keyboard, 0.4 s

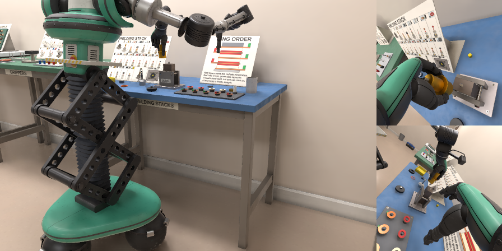R 99 69 1505, -34 90 26, -72 -43 55, 96, tips 15 -12 123, 21 106 124, 4 106 125, -13 107 122, -28 104 102. L -139 116 1665, -1 100 -1, 30 -1 -95, 31, tips 15 -22 124, 24 -69 126, 7 -68 125, -11 -42 56, -22 -42 51. Base. Camera 1049, 0 30 95, 100 1 0

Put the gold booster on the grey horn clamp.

L> d28 f9 w6 q12 x14
